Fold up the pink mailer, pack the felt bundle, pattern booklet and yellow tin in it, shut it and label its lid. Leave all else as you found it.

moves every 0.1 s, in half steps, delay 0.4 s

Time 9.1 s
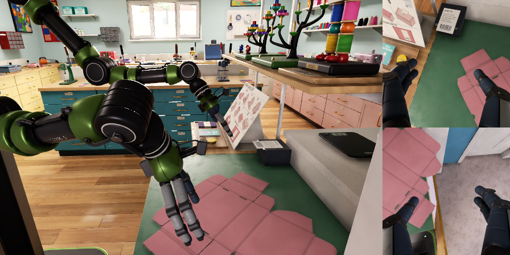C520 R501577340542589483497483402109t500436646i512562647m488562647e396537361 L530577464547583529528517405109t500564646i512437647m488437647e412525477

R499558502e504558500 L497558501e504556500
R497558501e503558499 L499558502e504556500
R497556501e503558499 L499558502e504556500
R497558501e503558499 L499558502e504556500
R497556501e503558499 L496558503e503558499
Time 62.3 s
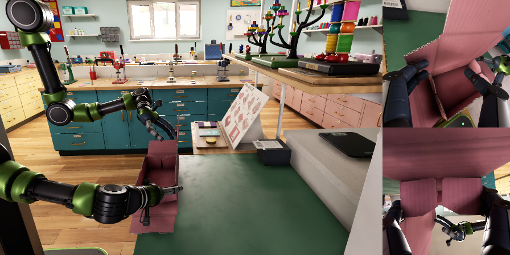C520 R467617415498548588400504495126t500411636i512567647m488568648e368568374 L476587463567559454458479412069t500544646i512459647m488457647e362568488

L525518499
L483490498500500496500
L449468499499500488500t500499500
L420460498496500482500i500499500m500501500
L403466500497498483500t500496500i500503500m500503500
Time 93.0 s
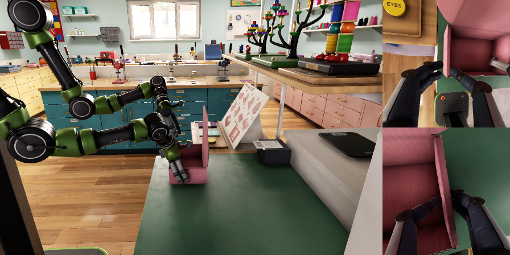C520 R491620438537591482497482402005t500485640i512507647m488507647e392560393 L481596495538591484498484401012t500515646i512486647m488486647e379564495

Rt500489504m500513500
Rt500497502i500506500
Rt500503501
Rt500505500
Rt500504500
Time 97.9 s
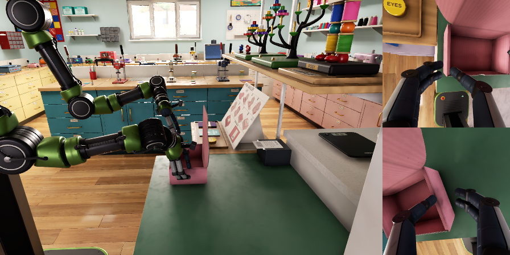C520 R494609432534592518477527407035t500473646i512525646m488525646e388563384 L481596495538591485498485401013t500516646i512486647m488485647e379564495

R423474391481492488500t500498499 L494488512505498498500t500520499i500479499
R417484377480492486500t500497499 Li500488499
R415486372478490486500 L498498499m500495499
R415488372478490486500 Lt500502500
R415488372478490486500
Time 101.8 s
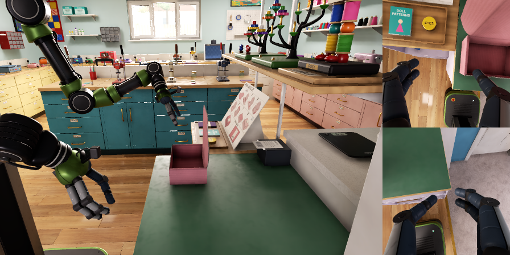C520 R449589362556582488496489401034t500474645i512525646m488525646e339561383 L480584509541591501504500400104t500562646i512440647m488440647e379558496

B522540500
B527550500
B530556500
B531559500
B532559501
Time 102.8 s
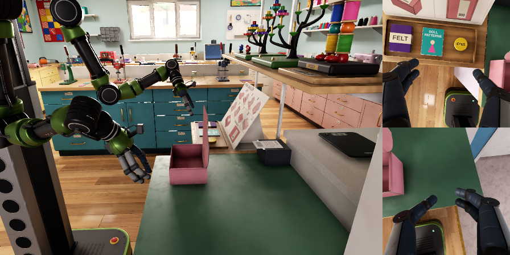C520 R467589400556582488496489401034t500474645i512525646m488525646e356561418 L498584547541591501504500400104t500562646i512440647m488440647e396558531

B507514500
hold
hold
hold
hold
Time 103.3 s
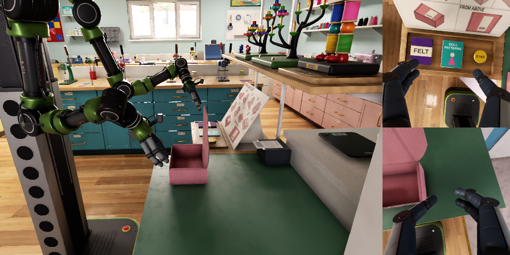C520 R477588420556582488496488401034t500474645i512525646m488525646e366561440 L508584567541591501504499400104t500562646i512440647m488440647e406558553

hold
hold
hold
hold
hold
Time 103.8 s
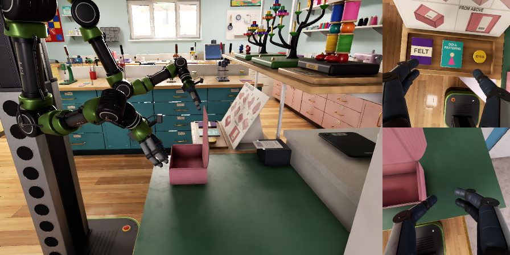C520 R476589419556582489496489401034t500474645i512525646m488525646e367561441 L507583566541591502504500400104t500562646i512440647m488440647e407558554

hold
hold
hold
L508526533502500505500t500499500i500501500
L516550566501500512500t500495501i500504501m500504501
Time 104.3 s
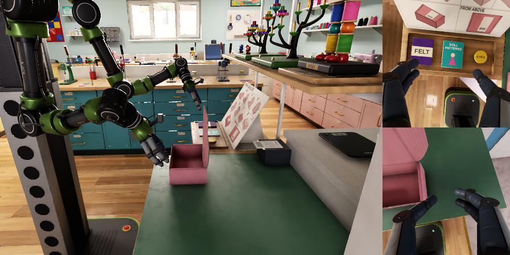C520 R476589420556582488496489401034t500474645i512525646m488525646e367561441 L508584567541591501504500400104t500562646i512440647m488440647e407558555

L524574595501502516500t500497500i500502500m500503500
L524580607502502519500t500494501i500505501m500505501
L525580605502502519500t500500499i500500499m500501500
L521572596503502517500t500495500i500504500m500503500
L516554571503500513500t500502499i500499499m500499499
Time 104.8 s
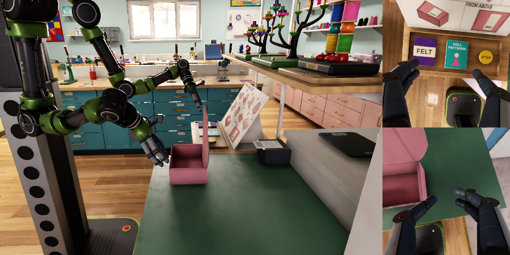C520 R476589420556582488496489401034t500474645i512525646m488525646e367561441 L509588572538593502504500400101t500560646i512442647m488441647e409558556

L509534545
L503516521t500503500i500498500
Lm500499500
L499500502500500500500
hold
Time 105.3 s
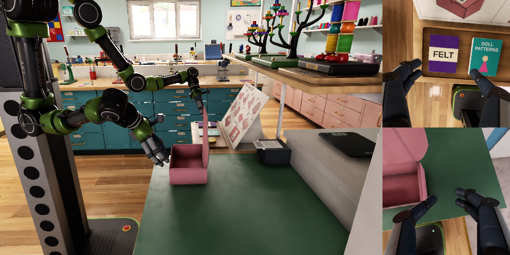C520 R477589420556582488496489401034t500474645i512525646m488525646e367561441 L514603591527596502502501400094t500556646i512445647m488444647e421550566

hold
hold
hold
hold
L505532496501500512500
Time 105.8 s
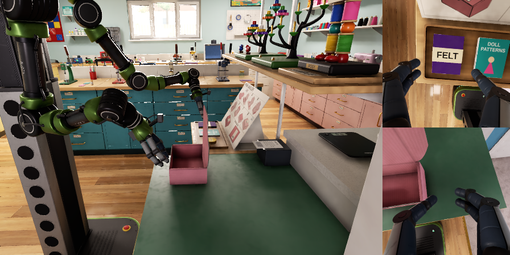C520 R476589420556582488496489401034t500474645i512525646m488525646e367561441 L514604593526597502503501400099t500559646i512443647m488442647e423549568

L511564492500498522500
L513584491499498529500
L511580492499498529500
L505564496500500522500
L500546496502500514500
L496528495501500507500
hold
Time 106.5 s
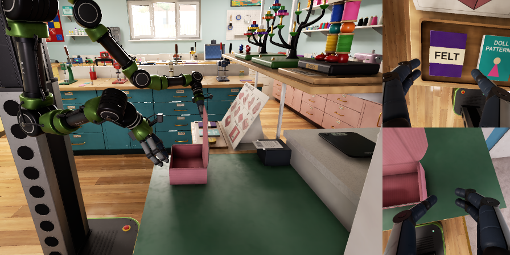C520 R476588420556582488496489401034t500474645i512525646m488525646e367561441 L515612592518598502503501400099t500559646i512443647m488442647e429545570

hold
hold
hold
Lt500496500i500504500m500505500
Lt500488500i500512500m500512500
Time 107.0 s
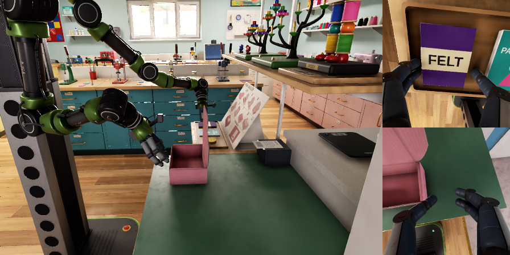C520 R476588420556582488496489401034t500474645i512525646m488525646e367561441 L516621592507600502503501400099t500559646i512443647m488442647e438537572

Li500512500m500513500
Lt500498500i500501500m500502500
Lt500494500i500503500m500505500
Lt500489500i500507500m500507501
Lt500485500i500512500m500511501
hold
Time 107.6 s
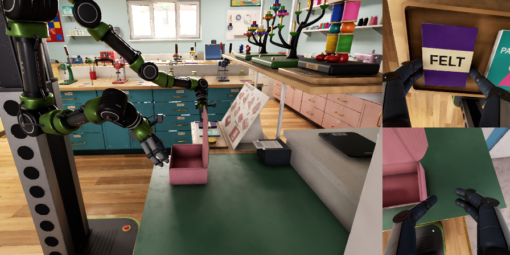C520 R476589420556582488496489401034t500474645i512525646m488525646e367561441 L516621591507600502503501400086t500553645i512451647m488448646e438537572

Lt500486500i500513500m500512500
Lm500512500
hold
Lt500486499i500512499
hold
L496502500t500488500
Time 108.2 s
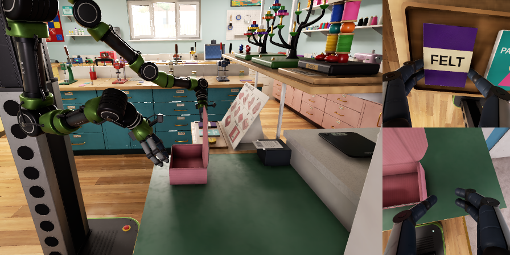C520 R476589420556582488496489401034t500474645i512525646m488525646e367561441 L516621592507600502503502400079t500548645i512453647m488452647e438537572

L496486500500500496500t500491500i500508500m500508500
L496464500500500491500t500494500i500506500m500506500
L491430500501500480500t500496500i500504500m500503500
L486404497501500471500t500501500i500500499m500499500
L471412485500500473500i500500499
L460434473i500501500
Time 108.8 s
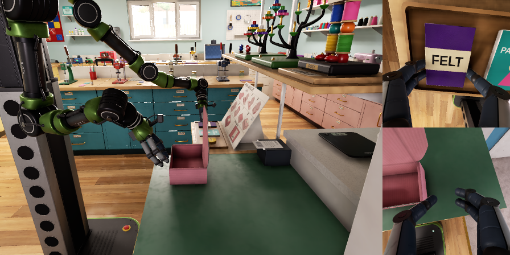C520 R477589420556582488496489401034t500474645i512525646m488525646e367561441 L516620592508600502503502400072t500545645i512456647m488456647e437537572

L443458449t500499500i500502500m500501500
L431472424499500497500t500497500i500504500m500502500
L415480394t500495500i500505500m500504500
L403482368
L394486347t500494500i500506500
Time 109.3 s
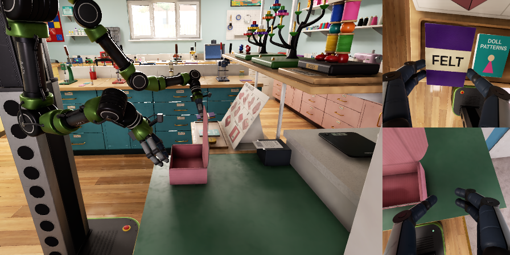C520 R476588420556582488496489401034t500474645i512525646m488525646e367561441 L512606590522598502504502400075t500547645i512455646m488455647e424549567

L392488333i500505500
L397490324497500501500t500495500
L405490321i500504500
L418492321t500496500m500503500
L434494325i500503500
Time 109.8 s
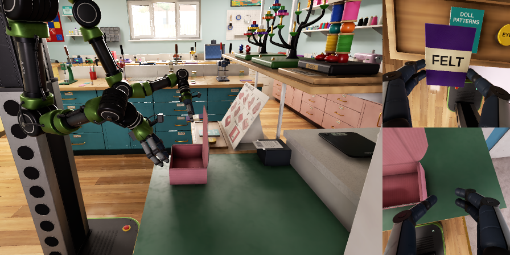C520 R476589420556582488496489401034t500474645i512525646m488525646e367561441 L495602567523597503504502400074t500547645i512455646m488455647e405559554

L455496332t500497500m500502500
L473496336
L489496340
L499496338
L507498340
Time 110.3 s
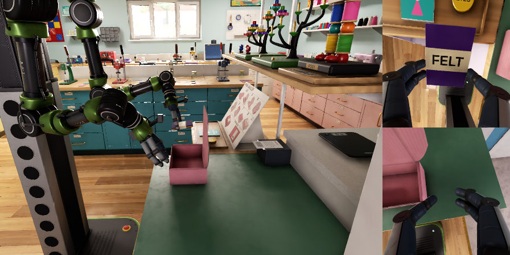C520 R476589420556582488496489401034t500474645i512525646m488525646e367561441 L479601532522597502504501400074t500547645i512455646m488455647e382563544

L513498338
L519498339
L525498340
L538498351497500496500
L548498365
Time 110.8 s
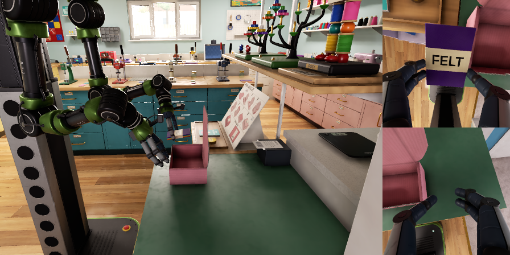C520 R477589420556582488496489401034t500474645i512525646m488525646e367561441 L477600501522597502504501400074t500547645i512455646m488455647e383563543

L544496399
L533496436497500496500
L516496468
L505498489
hold
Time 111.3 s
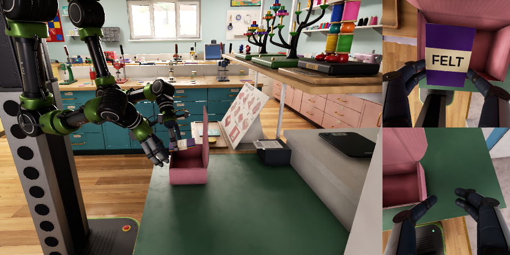C520 R476589420556582488496489401034t500474645i512525646m488525646e367561441 L484601472523597502504501400074t500547645i512455646m488455647e396561534

hold
hold
hold
hold
hold
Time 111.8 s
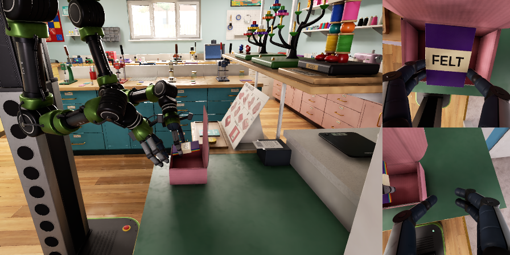C520 R476589420556582488496489401034t500474645i512525646m488525646e367561441 L487600466524597501504500400074t500547645i512455646m488455647e401559529

L498498504
hold
Li500504501
hold
Lt500496500i500504500
Li500505500m500503500
Lt500495501m500504500
L503510499501500503500
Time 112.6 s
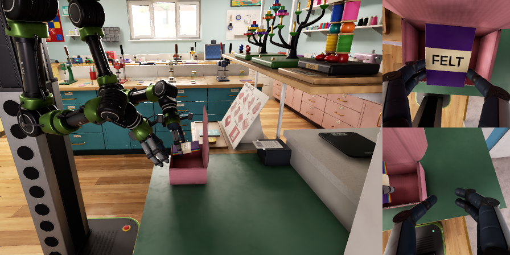C520 R476589420556582488496489401034t500474645i512525646m488525646e367561441 L487600466524597501504500400074t500547645i512455647m488455647e401559530

L509532496502500510500t500495500
L515556492502500514500t500494500i500506500
L515572492503500517500t500492500i500507500m500505500
L512576495502500514500
L505578498t500494500i500506500
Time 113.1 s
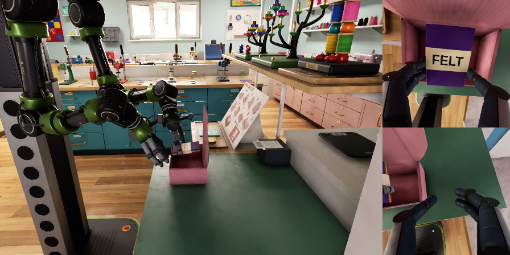C520 R476589420556582488496489401034t500474645i512525646m488525646e367561441 L487601466524597501504500400074t500547646i512455647m488455647e401559529

L500570500500500504500i500505500
L496558503t500496500m500504500
L498540504i500504500m500503500
L499522502t500497500
hold
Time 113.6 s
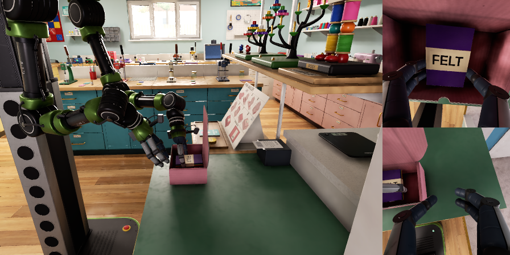C520 R477589420556582488496489401034t500474645i512525646m488525646e367561441 L490615464514599503504502400072t500546646i512456647m488456647e407557526

L497504501t500498500m500502500
hold
Lt500497500
hold
Lt500498500i500502500m500501500
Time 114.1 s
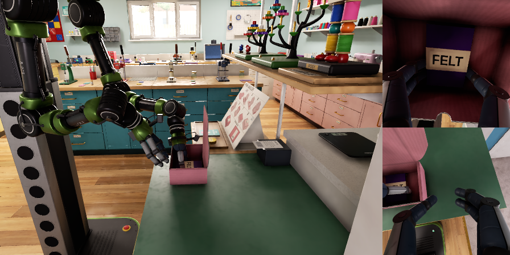C520 R476589420556582488496489401034t500474645i512525646m488525646e367561441 L490621465514599502504502400073t500546646i512456647m488456646e408557526

Lt500499500i500501500m500501500
Lt500501500i500499500m500498500
Lt500503500i500497500m500497500
Lt500504500i500496500m500495500
Lt500508500i500492500m500491500
Lt500514500i500489500m500485501
Lt500515499m500484500
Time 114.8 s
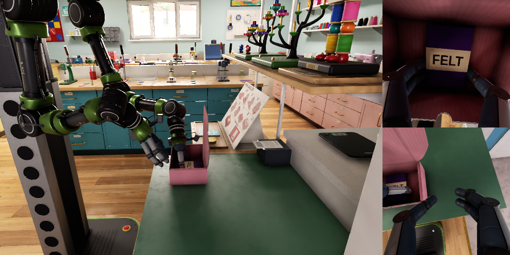C520 R476589420556582488496489401034t500474645i512525646m488525646e367561441 L490621464514599502504502400074t500547646i512455647m488456646e408557526

Lm500485499
Lt500501500i500498499m500489499
Lt500497500
Lt500495501i500501500m500503501
Lt500490502i500504501m500511502
